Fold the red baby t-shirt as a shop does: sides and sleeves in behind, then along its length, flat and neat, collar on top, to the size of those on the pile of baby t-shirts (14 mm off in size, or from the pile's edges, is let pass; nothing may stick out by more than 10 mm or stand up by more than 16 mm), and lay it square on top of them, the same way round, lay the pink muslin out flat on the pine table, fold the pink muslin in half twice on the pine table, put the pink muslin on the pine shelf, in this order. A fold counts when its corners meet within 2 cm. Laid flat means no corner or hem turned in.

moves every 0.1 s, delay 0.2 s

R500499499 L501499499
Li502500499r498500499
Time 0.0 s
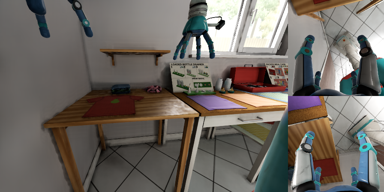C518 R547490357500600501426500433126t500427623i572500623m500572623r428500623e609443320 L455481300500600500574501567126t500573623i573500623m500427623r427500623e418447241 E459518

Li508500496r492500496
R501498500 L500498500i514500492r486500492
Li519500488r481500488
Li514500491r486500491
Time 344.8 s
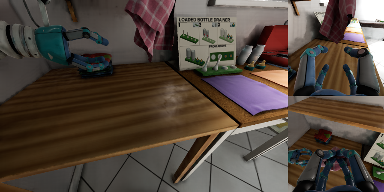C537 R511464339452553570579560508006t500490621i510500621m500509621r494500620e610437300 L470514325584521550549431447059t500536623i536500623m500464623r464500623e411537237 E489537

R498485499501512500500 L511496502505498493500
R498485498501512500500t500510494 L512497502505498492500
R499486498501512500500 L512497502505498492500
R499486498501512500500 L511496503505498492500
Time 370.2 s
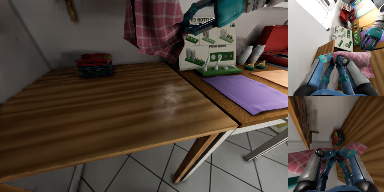C537 R530499345424534555487575435006t500490621i509500621m500509621r494500620e633459285 L496446341570534563567500426000t500504626i509500624m500492625r494500628e404466281 E489537

R485508499498496506500
R492503499
hold
R500498499500500501500
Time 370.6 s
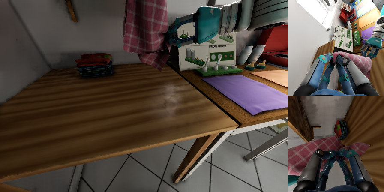C537 R520506345415526546483569429006t500490621i509500621m500510621r494500620e629474290 L496446341570534563567500426000t500504626i509500624m500492625r494500628e404466280 E489537

hold
R500498499500500500500
hold
hold
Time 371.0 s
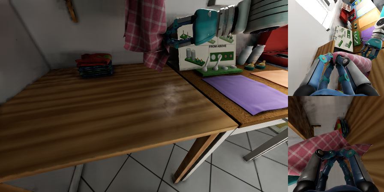C537 R519506345414525545483568429006t500490621i509500621m500510621r494500620e629475290 L496446341570534563567500426000t500504626i509500624m500492625r494500628e404466281 E489537

hold
Rt500509495i486500492m500486492r511500493
Rt500497499i499500497m500499497r498500499
Rt500480502i519500502m500518502r478500503
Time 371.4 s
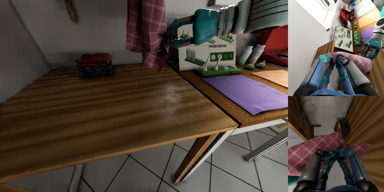C537 R519506345415526545483568429006t500490621i509500621m500510621r494500620e628475290 L496446341570534563567500426000t500504626i509500624m500492625r494500628e404466281 E489537

Rt500476502i530500502m500529502r468500503
Rt500475502i528500503m500528503r471500503
hold
Ri507500500
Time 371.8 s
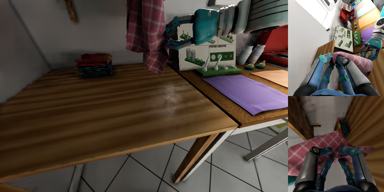C537 R519506345415526545483568429035t500475623i523500622m500522622r478500622e628475290 L496446341570534563567500426000t500504626i509500624m500492625r494500628e404466281 E489537

Rm500503500
hold
hold
hold
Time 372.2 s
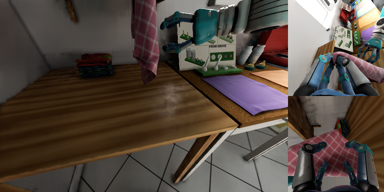C537 R519506345415526545483568429066t500460623i539500623m500539623r461500623e628475290 L496446341570534563567500426000t500504626i509500624m500492625r494500628e404466281 E489537

R506501497501499501500
R513505495501498503500
R521509493502497504500
R525511491503496505500
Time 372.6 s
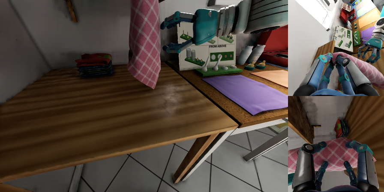C537 R520507344414525545483568429066t500460623i539500623m500540623r460500623e629476289 L496446341570534563567500426000t500504626i509500624m500492625r494500628e404466280 E489537

R526512490503496505500
R524511491502497505500
R518508493502497504500
R512505495
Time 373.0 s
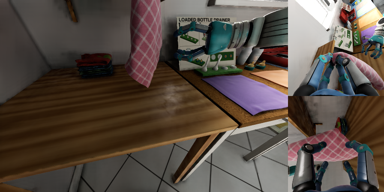C537 R530512341411518541482570430066t500460623i539500623m500540623r460500623e636485279 L496446341570534563567500426000t500504626i509500624m500492625r494500628e404466281 E489537

R506502498501499501500
R502499499
hold
hold
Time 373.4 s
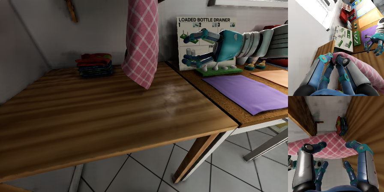C537 R536515339409514539482570431066t500460623i539500623m500540623r460500623e638490273 L496446341570534563567500426000t500504626i509500624m500492625r494500628e404466281 E489537

hold
hold
hold
hold
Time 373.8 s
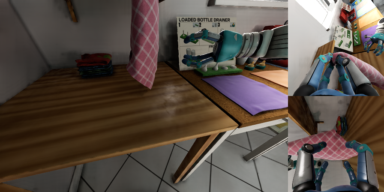C537 R536515339409514539482570431066t500460623i539500623m500540623r460500623e638490273 L496446341570534563567500426000t500504626i509500624m500492625r494500628e404466281 E489537

hold
hold
hold
hold
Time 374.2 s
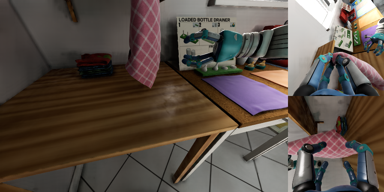C537 R536515339409514539482570431066t500460623i539500623m500540623r460500623e638490273 L496446341570534563567500426000t500504626i509500624m500492625r494500628e404466281 E489537

hold
hold
hold
hold
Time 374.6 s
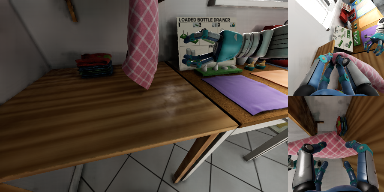C537 R536515339409514539482570431066t500460623i539500623m500540623r460500623e638490273 L496446341570534563567500426000t500504626i509500624m500492625r494500628e404466281 E489537

hold
hold
hold
hold
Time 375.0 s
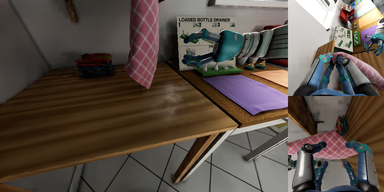C537 R536515339409514539482570431066t500460623i539500623m500540623r460500623e638490273 L496446341570534563567500426000t500504626i509500624m500492625r494500628e404466281 E489537

hold
hold
hold
hold
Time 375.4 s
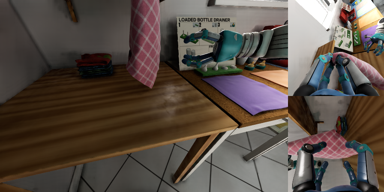C537 R536515339409514539482570431066t500460623i539500623m500540623r460500623e638490273 L496446341570534563567500426000t500504626i509500624m500492625r494500628e404466281 E489537

hold
hold
hold
hold
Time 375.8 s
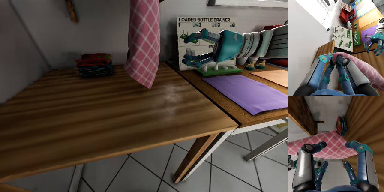C537 R536515339409514539482570431066t500460623i539500623m500540623r460500623e638490273 L496446341570534563567500426000t500504626i509500624m500492625r494500628e404466281 E489537

hold
hold
hold
hold
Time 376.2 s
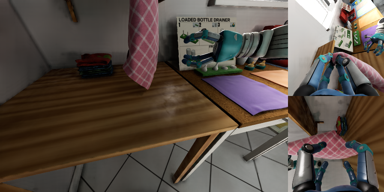C537 R536515339409514539482570431066t500460623i539500623m500540623r460500623e638490273 L496446341570534563567500426000t500504626i509500624m500492625r494500628e404466281 E489537

hold
hold
hold
hold
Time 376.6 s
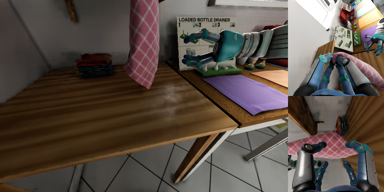C537 R536515339409514539482570431066t500460623i539500623m500540623r460500623e638490273 L496446341570534563567500426000t500504626i509500624m500492625r494500628e404466281 E489537

hold
hold
hold
hold
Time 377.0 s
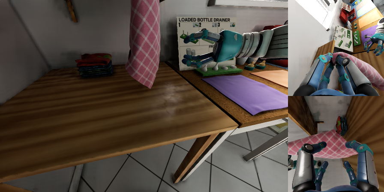C537 R536515339409514539482570431066t500460623i539500623m500540623r460500623e638490273 L496446341570534563567500426000t500504626i509500624m500492625r494500628e404466281 E489537

hold
hold
hold
hold
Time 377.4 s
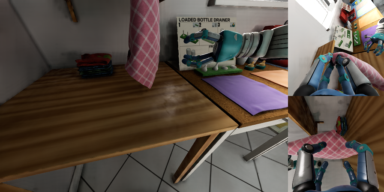C537 R536515339409514539482570431066t500460623i539500623m500540623r460500623e638490273 L496446341570534563567500426000t500504626i509500624m500492625r494500628e404466281 E489537

hold
hold
L500498499500500501500
L500497497501503504500
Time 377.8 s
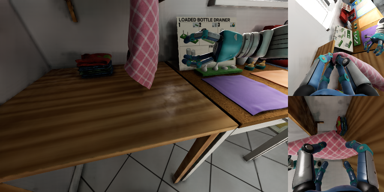C537 R536515339409514539482570431066t500460623i539500623m500540623r460500623e638490273 L496446341570534563567500426000t500504626i509500624m500492625r494500628e404466281 E489537

L500495496501505507500
L499494495501508510500
L499493494501510513500
L499491494502511514500
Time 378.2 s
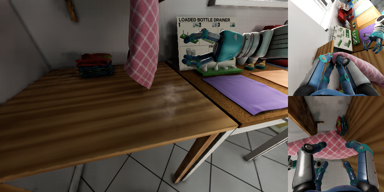C537 R536515339409514539482570431066t500460623i539500623m500540623r460500623e638490273 L496445340570537561564504424000t500504626i509500624m500492625r494500628e404464281 E489537

L500491494502511514500
L500492494502511514500
L500493494501511514500
L500492494502511514500
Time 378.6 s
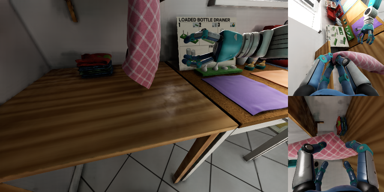C537 R536515339409514539482570431066t500460623i539500623m500540623r460500623e638490273 L495443338570550551550517415000t500504626i509500624m500492625r494500628e406457281 E489537

L500492494502511514500
L500493495502511514500
L500494495502511514500
L500494496503511513500
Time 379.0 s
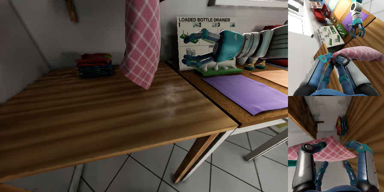C537 R536515339409514539482570431066t500460623i539500623m500540623r460500623e638490273 L495441336566563541531527409000t500504626i509500624m500492625r494500628e410449281 E489537

L500494496505512511500
L500495496507513508500
L499495496508514506500
L498495496509515505500
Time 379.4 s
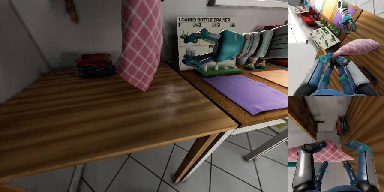C537 R536515339409514539482570431066t500460623i539500623m500540623r460500623e638490273 L495439334559573533509535407000t500504625i509500624m500492625r494500628e416443282 E489537

L499495496509515504500
L500495496509514504500
L499495496509515504500
L499495496509515504500
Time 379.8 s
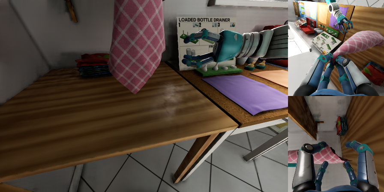C537 R536515339409514539482570431066t500460623i539500623m500540623r460500623e638490273 L494438333560574530486547413000t500504625i509500624m500492625r494500628e417442282 E489537

L500496496509515504500
L500496496509515505500
L500495496509515505500
L500495497510514504500
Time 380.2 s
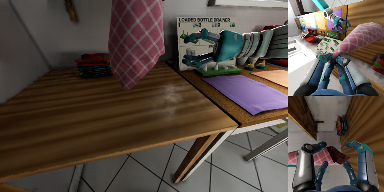C537 R536515339409514539482570431066t500460623i539500623m500540623r460500623e638490273 L494437331562574526465556425000t500504625i509500624m500492625r494500628e417442282 E489537

L500495497510514504500
L499496497509515505500
L500495496509515505500
L500495496509515504500e502495499
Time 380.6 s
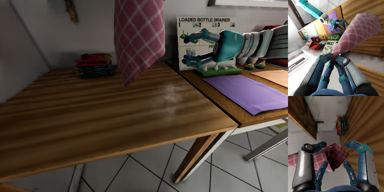C537 R536515339409514539482570431066t500460623i539500623m500540623r460500623e638490273 L494436330562575523446562443000t500504625i509500624m500492625r494500628e418442282 E489537

L500496497509515504500e502495499
L499496498509514505500
L500497497509514505500
L501496497509515504500
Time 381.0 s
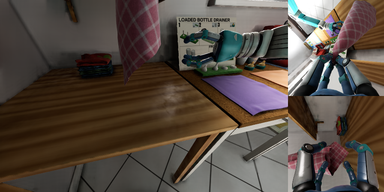C537 R536515339409514539482570431066t500460623i539500623m500540623r460500623e638490273 L494435329562576519431564465000t500504626i508500624m500492625r494500628e420440282 E489537

L500496497509515504500
L500496497509515505500
L500497497510515505500
L501497498510515504500
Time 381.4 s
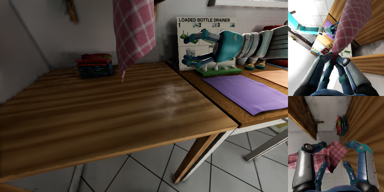C537 R536515339409514539482570431066t500460623i539500623m500540623r460500623e638490273 L493434328560578516422562489000t500504626i508500624m500492625r494500628e422439282 E489537

L500497498509514504500
L500497498508514504500
L500497498508513504500
L500498499506510503500
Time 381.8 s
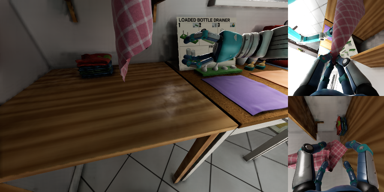C537 R536515339409514539482570431066t500460623i539500623m500540623r460500623e638490273 L493434328558580513419556515000t500504625i508500624m500492625r494500628e424438282 E489537

L500498499504506502500
L500498499502503501500
hold
hold
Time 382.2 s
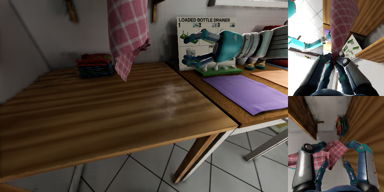C537 R536515339409514539482570431066t500460623i539500623m500540623r460500623e638490273 L493434328556582512420550532000t500504626i508500624m500492625r494500628e425437281 E489537

hold
hold
hold
hold
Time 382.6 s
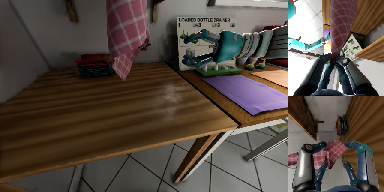C537 R536515339409514539482570431066t500460623i539500623m500540623r460500623e638490273 L493434328556582512420550533000t500504626i508500624m500492625r494500628e426437281 E489537

hold
hold
hold
hold
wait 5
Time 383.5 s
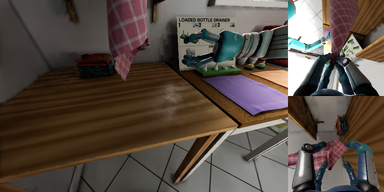C537 R536515339409514539482570431066t500460623i539500623m500540623r460500623e638490273 L493434328556582512420550533000t500504626i508500624m500492625r494500628e426437281 E489537

hold
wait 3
R499498499497500503500t500509500i491500500m500491500r508500500 L500497499500498500500
R498498498494499507500t500512500i488500500m500488500r512500500 L500495498498495499500
R496497497491498511500t500512500i488500500m500488500r512500500 L500494498497492498500
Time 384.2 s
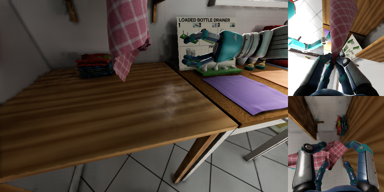C537 R536515339409514539482570431066t500460623i539500623m500540623r460500623e638490273 L493434328556582512420550533000t500504626i508500624m500492625r494500628e426437281 E489537

R495496496489498513500t500505499i494500499m500494499r506500499 L500493498496490497500
R494496496488498513500t500503500i497500500m500497500r502500500 L500493498496489497500
R494497496488498513500t500501500r502500500 L500493498495489498500
R493497496487498514500m500499500 L500493498495489498500
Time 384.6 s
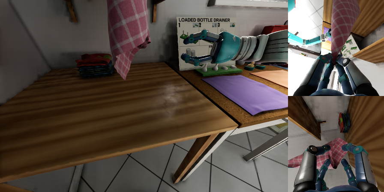C537 R534514338407506535474558422042t500473623i528500623m500528623r472500623e636495272 L493432327557581515418553522000t500504626i508500624m500492625r494500628e424436281 E489537

R494496496487498514500 L500493498496489497500
R493495497488498514500 L499493498496489497500
R492495497488498514500 L499494498495489498500
R492496497488498514500 L500494498495489498500
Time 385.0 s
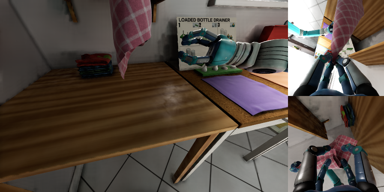C537 R531514337406493532467536412040t500473623i527500623m500527623r473500623e634502271 L493430327557580519418557505000t500504626i508500624m500492625r494500628e423435281 E489537

R493496497488498513500 L500494498496489497500
R492496496488498513500 L500495498496489497500e494496497
R492496497488497513500 L500495498496489498500
R492495497488495513500e491509504 L500494498496491498500
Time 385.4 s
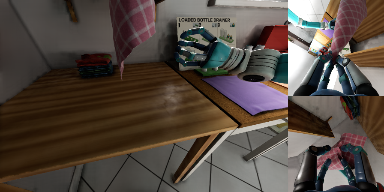C537 R528512336407480532465512407040t500473623i527500623m500527623r474500623e630509270 L493428327557579523421560488000t500504626i508500624m500492625r494500628e422435280 E489537

R491495498489493513500e491505508 L500495498496492497500
R490495498489492512500e490506508 L499496499497492497500
R490495498489492512500e489508507 L499496499497492498500
R491494497489492512500e489508507 L500496498497493498500
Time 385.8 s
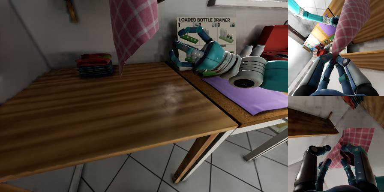C537 R524510335410468530472489405040t500473623i527500623m500527623r474500623e626514271 L493426327556579526426562473000t500504626i508500624m500492625r494500628e421433279 E489537

R491494497489492513500e488508506 L500495498497493497500
R490494498489492513500 L500495498497492497500
R489494498489492512500 L500496498497492498500
R489494497489492512500 L500497498497492498500
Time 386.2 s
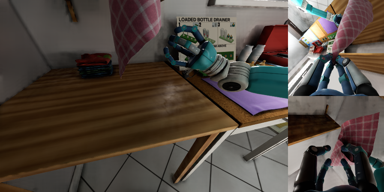C537 R520508334413457526487469406040t500473623i527500623m500527623r474500623e621517274 L493425326556578529432563463000t500504626i508500624m500492625r494500628e420432279 E489537

R489494497489492512500 L500496498497492497500
R489494497489493512500 L500496499497493497500
R490494497490494511500 L500497499497494498500
R493495498493495508500 L500497498498495499500
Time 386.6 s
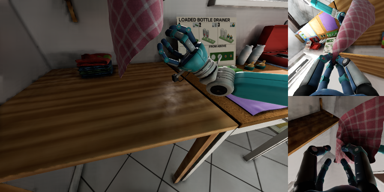C537 R516507333419446524506453412040t500473623i527500623m500527623r474500623e615521276 L492425326555577532440564452000t500505626i508500624m500492625r494500628e419432278 E489537

R495496498495496505500 L500497498499496499500
R497497498497498503500
hold
hold
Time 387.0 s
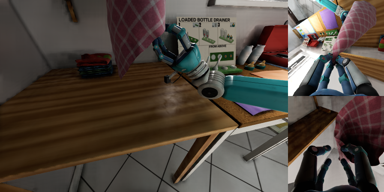C537 R513505332424439524518445419040t500473623i527500623m500527623r474500623e610524277 L492424326555577534445563446000t500505626i508500624m500492625r494500628e419431278 E489537

hold
hold
hold
hold
